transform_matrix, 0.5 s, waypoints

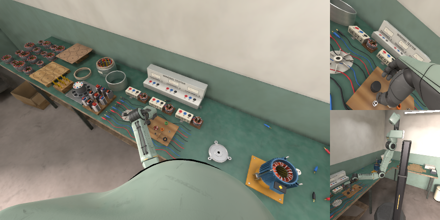R 565 306 64, 0 0 -100, 100 -8 0, 50, tips 19 22 148, 31 91 150, 8 91 150, -13 48 80. Base. Head 19 54. Camera 99 24 923, 55 19 -81, 33 -94 0
matrix: 0.080 0.997 0.001 0.565 0.997 -0.080 -0.002 0.306 -0.001 0.002 -1.000 0.064; gripper: 0.050; thumb: 0.019 0.022 0.148; index: 0.031 0.091 0.150; middle: 0.008 0.091 0.150; ring: -0.013 0.048 0.080
base: 0.000 0.000 0.000
head: 0.336 0.950

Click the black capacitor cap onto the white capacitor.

matrix: 0.080 0.997 0.002 0.568 0.997 -0.080 -0.001 0.318 -0.001 0.002 -1.000 0.030; gripper: 0.051; thumb: 0.020 0.021 0.149; middle: 0.008 0.092 0.150
head: 0.333 0.950
